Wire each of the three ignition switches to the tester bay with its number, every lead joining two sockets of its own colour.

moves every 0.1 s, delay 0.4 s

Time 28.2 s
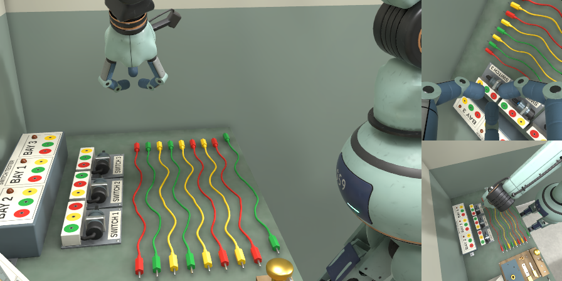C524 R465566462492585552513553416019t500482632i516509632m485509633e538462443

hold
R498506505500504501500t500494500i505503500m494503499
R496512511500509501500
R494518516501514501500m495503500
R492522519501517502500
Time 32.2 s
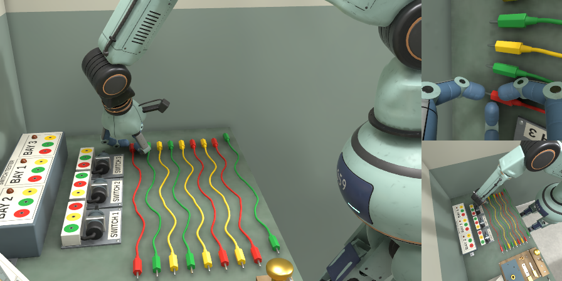C524 R455615497501584554479553418017t500482631i514508630m487508631e507495458

R500500497500485500500i501501501m498501501
R500500497500488500500t500498500i502501501m498501500
R501501493m498501500
R503501490
R502501492i502502500
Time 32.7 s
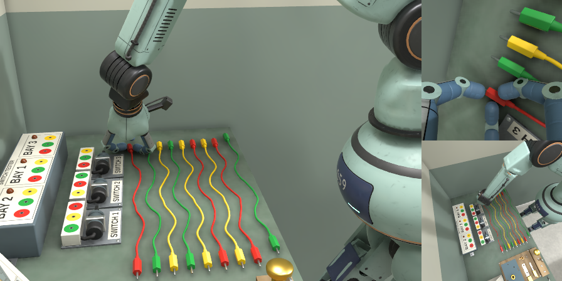C524 R454616496487584552503553415019t500482633i515509632m485509633e510491458

hold
hold
Ri502503501
R500501500500499500500t500505500i497500501m504498500
R500501500500498500500i496499501
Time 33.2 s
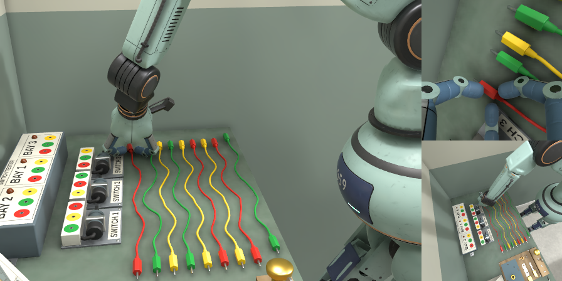C524 R455616492484584551507553415022t500480633i517508632m483509633e510489456

R500501500500497500500t500505500m504498500
Rt500504500i496498500m504497500
R499502501t500504500i495498500m504497500
Rt500504500m505497500
Rt500505500i496498500m505498500
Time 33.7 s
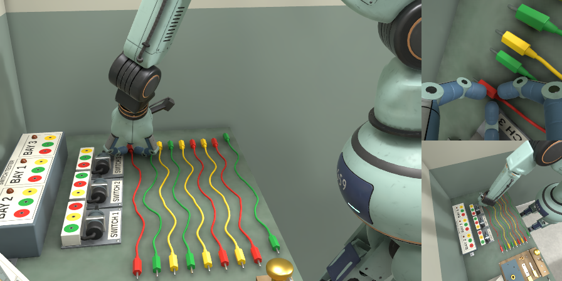C524 R455616492482584551510553416014t500485633i514507633m487508633e511489456

R500502500t500501499i497499498m503499498
R500502501t500502497i495498496m505498495
R500499501
R500494501t500501499m504498497
R500485500t500501500i495499497m505498497
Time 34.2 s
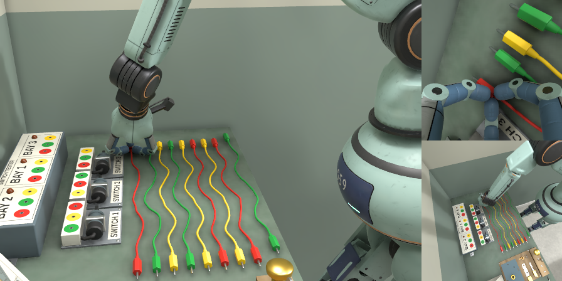C524 R454616492482584551510553416006t500490632i511505633m490505633e511489456

R500480500t500502499i494498496m506498497
R500486500t500503499i494498496m506498496
R500495500i493497496m507497496
Rt500503499i492497495m508497495
Ri491496494m508496494
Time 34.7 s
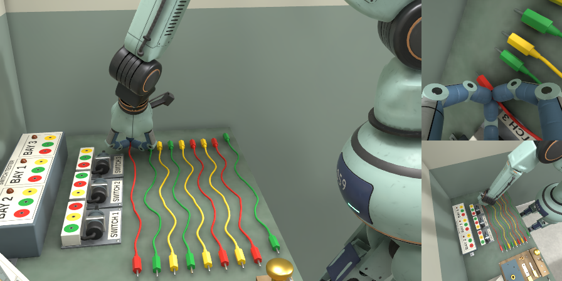C524 R454611492482584551510553416003t500492630i510504632m492504631e513485456

Rt500504498i490496493m509496493
R500497497497499500500m510495493
R501491492493499499500
R503485486489500498500t500504498
R503481481485500497500
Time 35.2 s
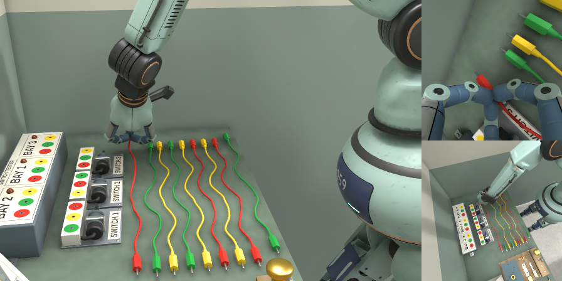C524 R455609492482584551510553416001t500493630i509504632m492504632e514484456

R503478480483499496500
R502477479482499496500
R501479478481499496500
R499481476481499496500
R496484476481499496500
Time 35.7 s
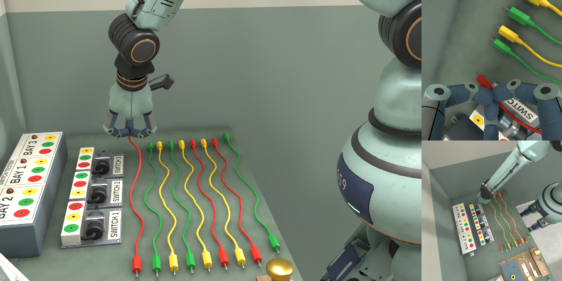C524 R456601484486594531513533407001t500493630i509504632m492504632e521476457

R493487475481499496500
R490491474481499496500
R488492473481499496500
R488493473481499497500
R488493473481499497500
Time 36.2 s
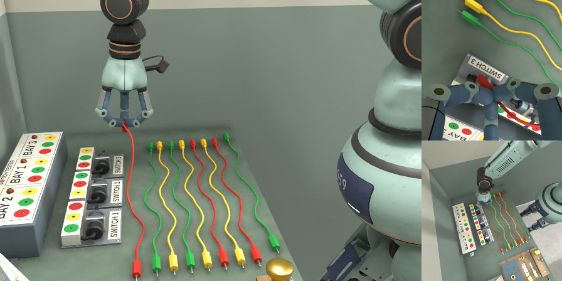C524 R455591468493600494516495401001t500493630i509504632m492504632e524472460

R488493474481499496500
R487494475481499496500
R486498480483499496500
R486505486485499497500
R488513493489500498500
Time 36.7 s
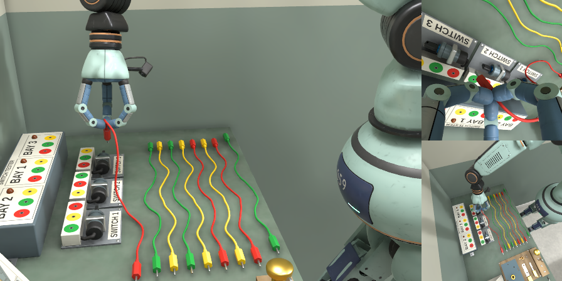C524 R448587452501592461517461409001t500493630i509504632m492504632e519479463

R492521498494500499500
R497522500497500500500
R499518500
R500510500
hold
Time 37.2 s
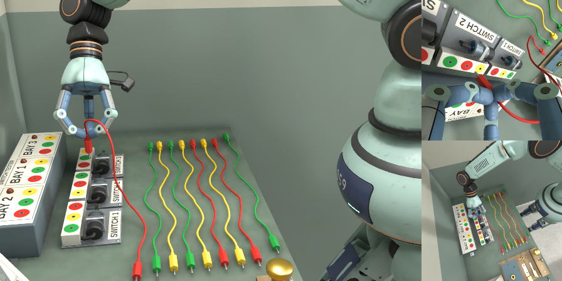C524 R443592447506582443516443419001t500493630i509504632m492504632e510492466

R500501500
hold
hold
R498502498
R496504496
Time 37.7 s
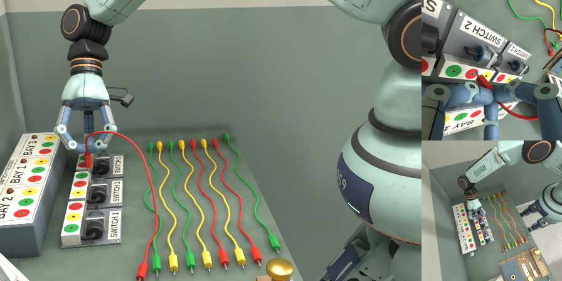C524 R443596447505582443515443420001t500493630i509504632m492504632e508495467

R494506495500500499500
R494506495
R494506495
R495506495
R496506496
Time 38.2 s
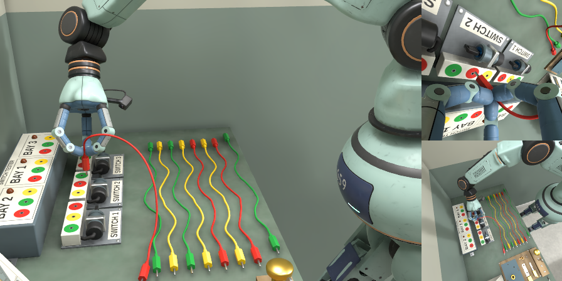C524 R441598445506582443515443419001t500493630i509504632m492504632e507497466

R497504496
R498503496
R498503497
R499503500502500500500
R500502502504500500500
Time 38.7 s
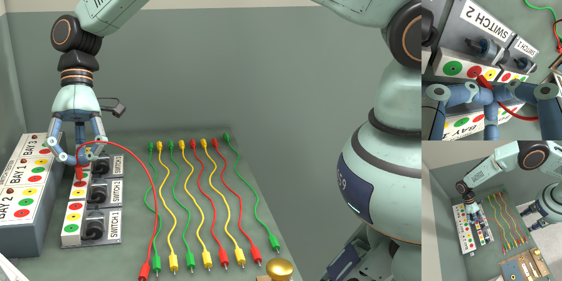C524 R439601443506582443515443420001t500493630i509504632m492504632e505501465

R500501504507500501500
R500502505510500501500
R500502505510500501500
R500503504508500501500t500504498i490495493
hold
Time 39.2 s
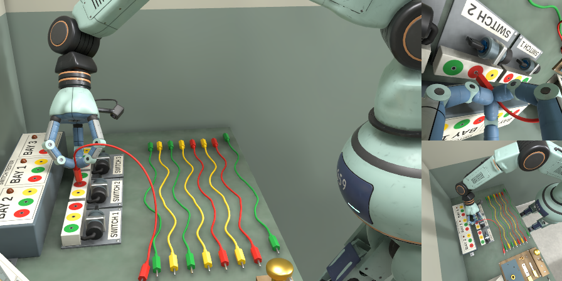C524 R438602443506585448515447416001t500494630i509504632m492504632e505500464

R500501501502500500500
Ri489495493
R500501500
R500502500t500505497i488494491m512494491
R500505500t500506496i487494490m513494490
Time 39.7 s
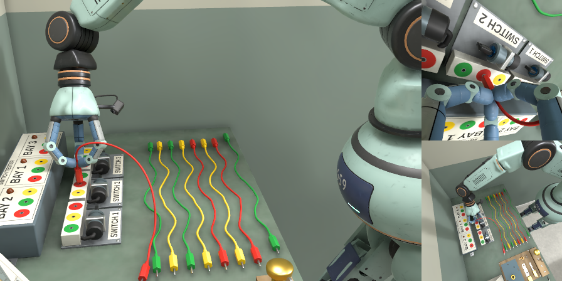C524 R438602445504590457516457411001t500494630i509504632m492504632e506497462

R500509500
R500512499m513493490
R501513499
R501510500
R501510500
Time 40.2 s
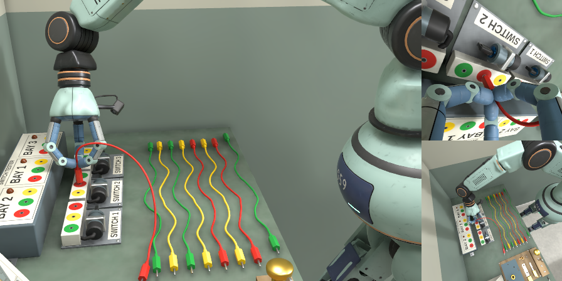C524 R438603445504591458516458411001t500494630i509505632m491504632e506498461

R500510500
R499509499
hold
R499508499
hold
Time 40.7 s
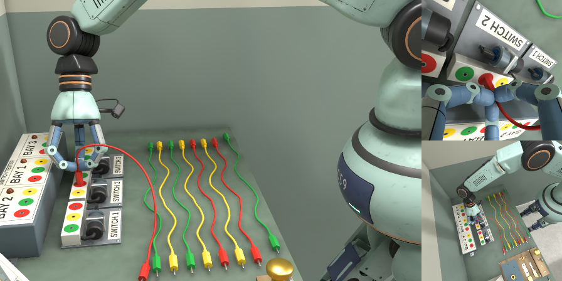C524 R438605445504591458516458411001t500495629i509506632m491505632e506499462

hold
R499504499t500504499i488493492m512493492
R499500499t500498501i495497496m505497496
R499498499t500491503i502501499m497501499
R500497499t500489503i505503500m494504500
R500491503i505505501m493505501
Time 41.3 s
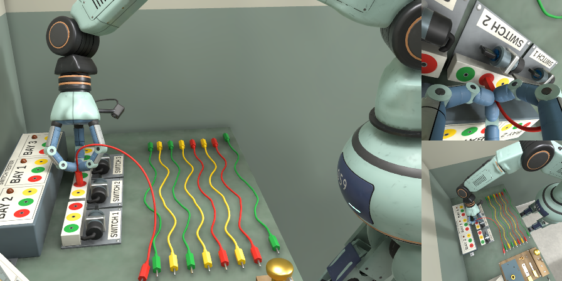C524 R438605445504591458516458411001t500495629i509505632m491505632e506499462

R499483508i504503501m496503501
R498473514t500499500i501501500
R499466517
R500466512
R500469504500501500500t500496500i504502500m496502500
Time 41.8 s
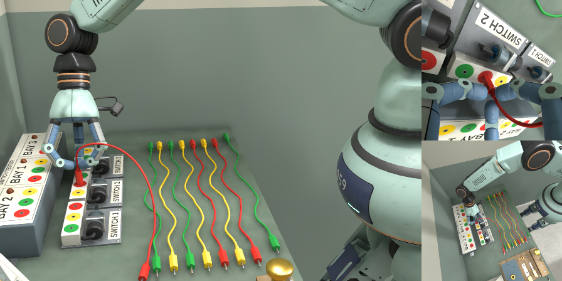C524 R438602445504591458516458411016t500484632i514508632m486508632e507496462

R503473496499504499500
R506475491498508497500
R510483487498512496500
R512492483498514496500
R514496481497516495500
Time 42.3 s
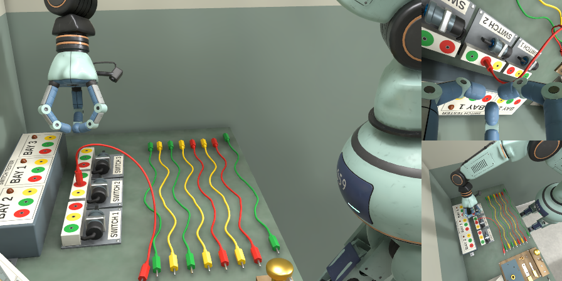C524 R437585451504591458515458411021t500481632i516509632m484509632e512488464

R514497481496517495500
R514497481497517495500
R514498481497517495500
R515500481497517495500
R515501481497517495500
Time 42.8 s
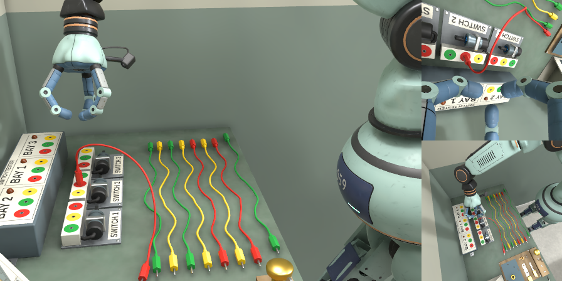C524 R444578442499588453488454412026t500479632i518510632m482511632e519478460

R514503481497517495500
R513506481497517495500
R513508481497517496500
R514508481497517496500
R515509481497517495500
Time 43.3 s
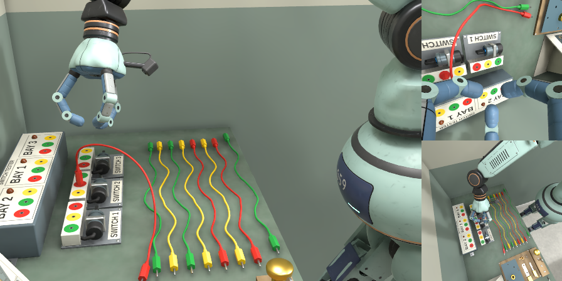C524 R452578431490586450453452426026t500479632i518510632m482511632e526470456

R514508480496517495500
R514508480496517495500
R514508481497517495500
R515508481497517495500
R515509481497516496500
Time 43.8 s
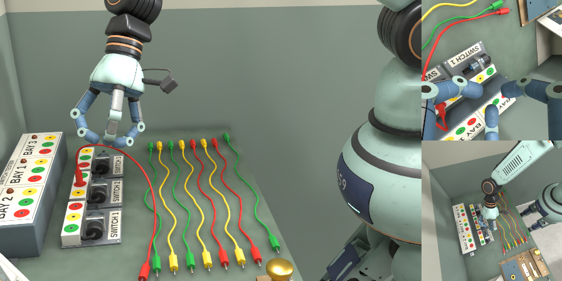C524 R459582421482585450430453446026t500479632i518510632m482511632e531466451

R515509480497517496500
R514508480497517495500
R514508480497517495500
R514509480497517495500
R514511480497517495500
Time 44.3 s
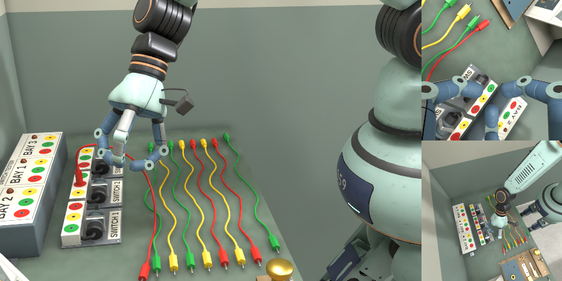C524 R467587411474584452413458474026t500479632i518510632m482511632e534464446

R514512481497517496500
R514514481497517496500
R514515481497516495500
R512513485497514496500
R508510489498511497500
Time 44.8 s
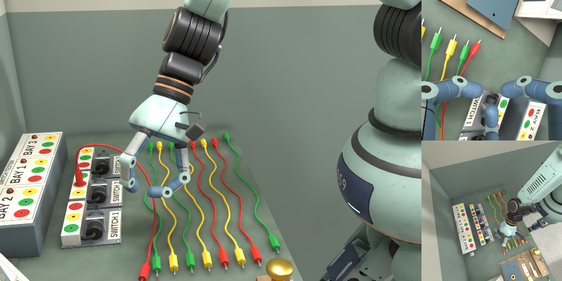C524 R475592400467584457406466506026t500479632i518510632m482511632e536464439

R505506494
R501501498
hold
hold
R494509494
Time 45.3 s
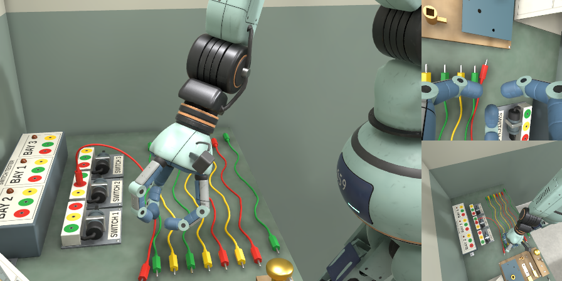C524 R481599392463585463409473531026t500479632i518510632m482511632e535466432

R489519488
R485527485499499500500
R484527485
R488524489500499500500
R494518494
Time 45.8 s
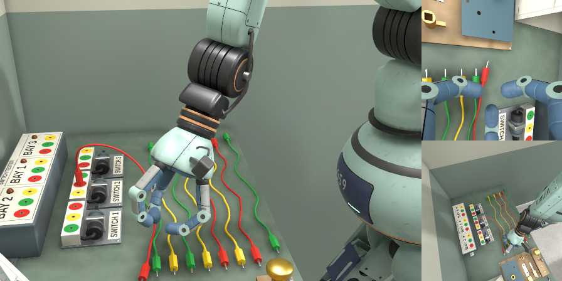C524 R480601391463585463409473531026t500479632i518510632m482511632e531470430

R498513497
R500509499500499500500
R501505501500495500500
R503502502500491500500t500501500i499500500m501500500
R505500503500487500500t500503499i497498499m503498499
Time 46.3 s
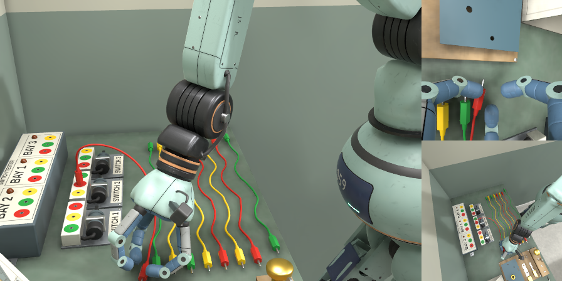C524 R474614384463585462408474530026t500479632i518510632m482511632e523480424

R505500504499484500500t500505498i494497497m506497497
R505500504499483500500t500507497i491495495m509495495
R505500504500482500500t500506497
R506500504500482500500t500503499i497498499m503498499
R505501505500482500500t500501501i501501502m499499502
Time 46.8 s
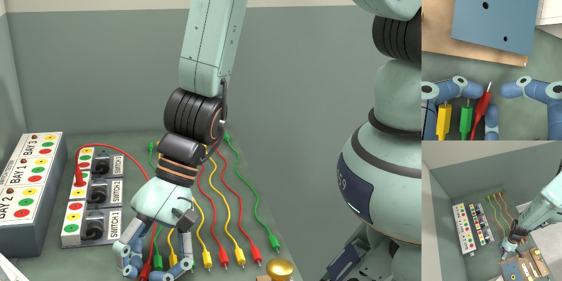C524 R475616385470585457405474515022t500481632i517510632m483510632e521481427

R504501504500482500500t500501501i501500502m499499502
R503502504500482500500m498499502
R502502504500485500500i501500501
R501502504500488499500t500501501m497499503
R500502508500493499500t500499501i502501501m495500503
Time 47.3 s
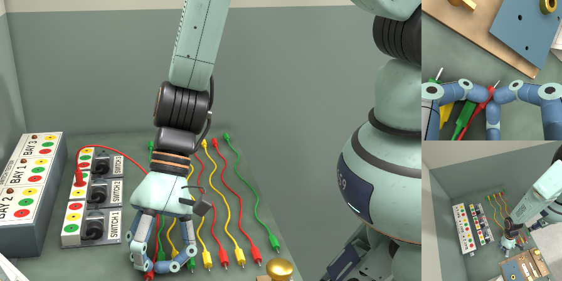C524 R478615387485585449405473483009t500486631i510506629m491508628e518483432

R500502512500497500500t500496501i504503502m493501504
R500502509t500494501i505503502m491502504
Rt500493501m492501503
Rt500494502i503502501m496501501
Rt500495502
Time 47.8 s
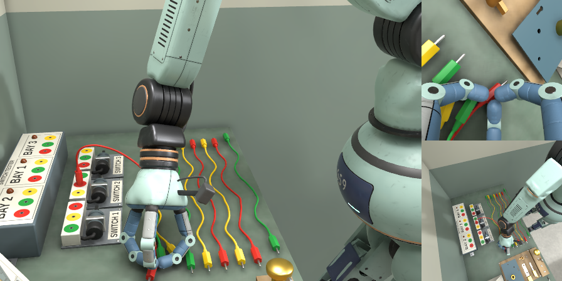C524 R479616390497585447411474463010t500487631i512507631m492509629e516484435

R500501500t500495502
Rt500495503
R499501498500498500500t500495503
R498501496500497500500t500502502i496497500m504498500
R497502495500496501500t500504501
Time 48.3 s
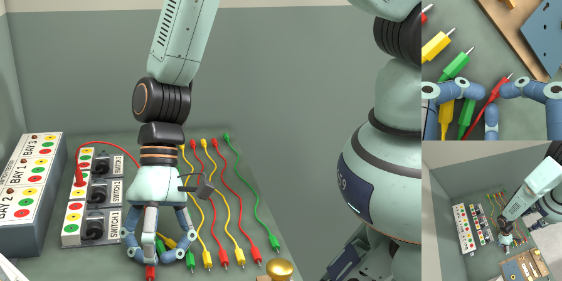C524 R479616392498585447411474462022t500482631i517510633m483510632e516484435

R497502495500497501500i496497500m504498500
Rt500504501i495498500m504497500
Rt500503501i495498500m504497500
R499501499t500503501i495498500m504497500
Rt500504500i499500500m501500500
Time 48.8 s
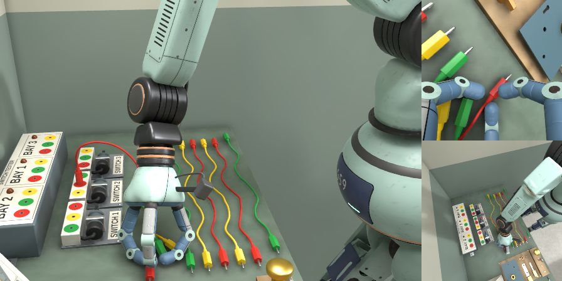C524 R479616391500585447413474458016t500484632i514508633m486508633e516485435

R500502499t500501499i499499499m502499498
R500501499t500503497i496497497m505497496
R499498499
R499492499
R500483500m505496496
